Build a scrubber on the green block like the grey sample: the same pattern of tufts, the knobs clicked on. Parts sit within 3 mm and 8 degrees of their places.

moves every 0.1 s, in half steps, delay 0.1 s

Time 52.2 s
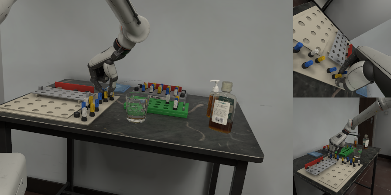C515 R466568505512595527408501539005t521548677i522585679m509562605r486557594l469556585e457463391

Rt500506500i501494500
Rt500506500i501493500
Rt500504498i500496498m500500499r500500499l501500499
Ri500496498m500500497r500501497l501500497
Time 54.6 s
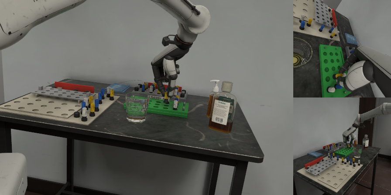C515 R525562496519598501438511578000t521551677i522582678m509562599r486558588l470556580e478476389

hold
hold
R498498498
hold
R500500500
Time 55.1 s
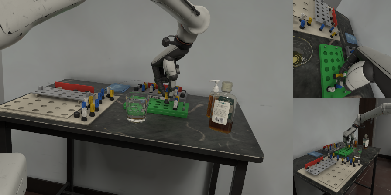C515 R525562496520598502438511578000t521551677i522582678m509562599r486558588l470556580e478476389

R500502502
R501504504
R501504506
R501504506
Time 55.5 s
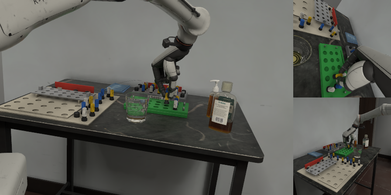C515 R526563497520598501438511578000t521551677i522582678m509562599r486558588l470556580e479479390

R499504504
R500504502502502500500
R500504502
R500504502
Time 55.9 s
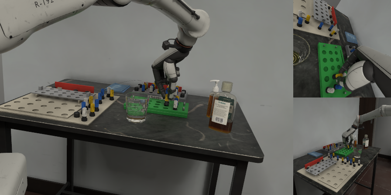C515 R526565498520598502439511579000t521551677i522582678m509562599r486558588l470556580e479481390

R498504498508500499500
R497502492515500496500
R498500486521500495500
R496502483523500495500
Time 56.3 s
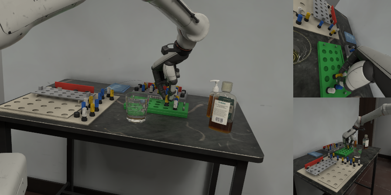C515 R525566498522597511439505579000t521551677i522582678m509562599r486558588l470556580e478473387

R498502484517500496500
hold
R498498498502500500500
hold
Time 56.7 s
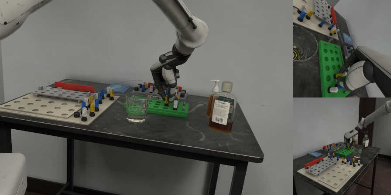C515 R525566497523596518439499579000t521551677i522582678m509562599r486558588l470556580e477468384

hold
hold
hold
Rt501502499i501498499r500500499l500500499
R498498498t500501500i500499500r500500499l500500499
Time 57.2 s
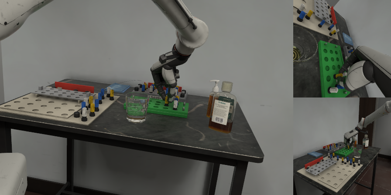C515 R525566497523596518439499579000t521551677i522582678m509562599r486558588l469556580e477468384

Rt500499500i500501500r500500501l500500501
Rt500499500i500502500r500500501l500500501
R500494498t500498500i500502500
R499490496t500497500i499503500
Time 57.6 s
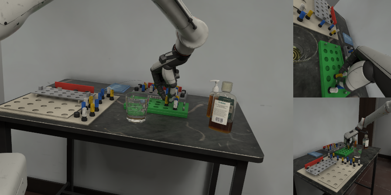C515 R525566497523596518439499579002t521549677i523583678m509562599r486558589l469556580e477468384

R491480495t500493500i499507500m500500502r500500501l501500501
R477472491t500489500i498512500m500500503r500500503l501500502
R452474483i499511500m500499504l501500502
R427482476m500500503r500500503l500500502
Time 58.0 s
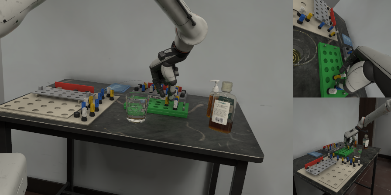C515 R523563496523596518439499579012t521542677i522590678m509562601r486558590l469556581e475465382

R408492477i500502500m500500503r500499502l500500502
R399496486
R395498498498498498500r500500501
R394498508
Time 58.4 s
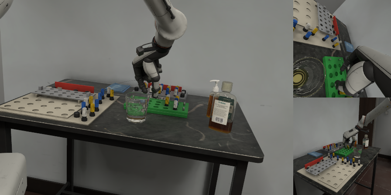C515 R505561492523595519439499579021t521537677i522596678m509562605r486557593l469556584e466453378

R395498512l501499501
R397498514
R397498514
R401498513
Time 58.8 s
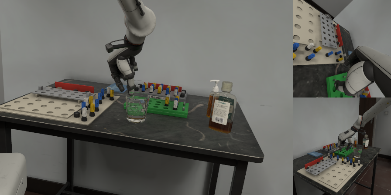C515 R480561495524595518439501579021t521537677i522596678m509562605r486557594l470555585e453447377

R414500510
R428500508
R453504504500500500500
R473506502
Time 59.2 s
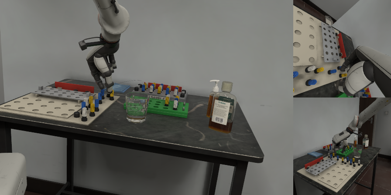C515 R464562497524595518439501579021t521537677i522596678m509562605r486557594l470555585e448446377

R486504500
hold
hold
hold
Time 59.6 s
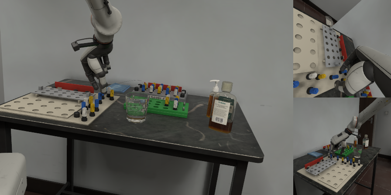C515 R460563498524595518439501579021t521537677i522596678m509562605r486557594l470555585e446446378

R502506498t501503500i500496500
R502514500t501505500i500494500
R502520500t500505500i500494500
R502518500t500504500i500494500
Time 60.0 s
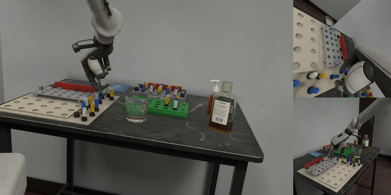C515 R461565498524595518439501579017t521540677i522593678m509562605r486557594l470555585e447447379

R500514498t500504500i501494500
R498510498t500504500i501493500
R498504498t500504500i501493500
Rt499504500i500494500
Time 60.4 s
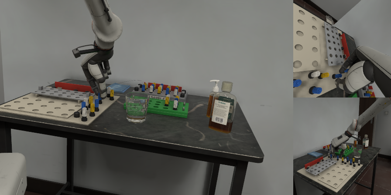C515 R461568498524595518439501579007t522545677i523584679m509562605r486557594l470555585e447448380

R500498498t499504500i500493500
Rt500505500i501493500
Rt501502499i501496498l500500499
Rt501504499i501496498m500500497r499500497l500501497
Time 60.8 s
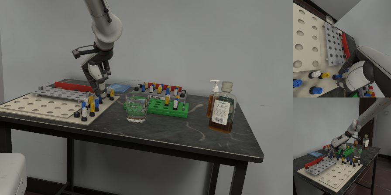C515 R461568498524595518439501579002t521548677i523579680m509562605r486557594l470555585e447448380

R500496498t501503499i500497498m500500496r500500496
R500482498m500500495r500500496l501501497
R505464497r500501497l500501497
R527454496498500500500
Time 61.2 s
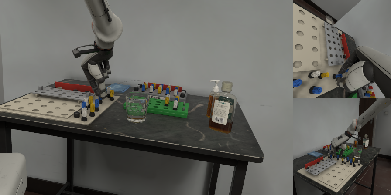C515 R461566498524595518439501579002t521548677i523579679m509562600r486557590l470556581e447447379

R553454493494500501500
R581470487492500503500
R601488484492500503500
R607498482492500503500
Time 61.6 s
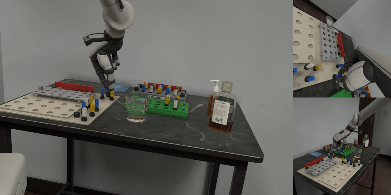C515 R474559496523596514439503579002t521547677i523579679m509562600r486558588l469557580e453448378

R607498484492500503500
R605498482492500503500
R607498482492500501500
R603498484492502501500
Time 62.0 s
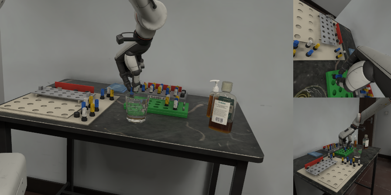C515 R495559493521597509438506578002t521547677i523579679m509562600r486558588l469557580e462453380

R603498484492502501500
R589500484494500501500
R572504488496500501500
R548510490
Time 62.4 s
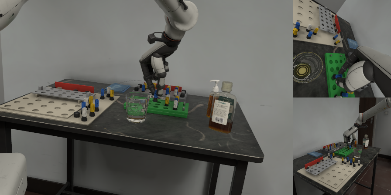C515 R516559489519598503438510578002t521547677i523579679m509562600r486558588l469557580e472462382

R525514493498500498500
R506508497
hold
hold
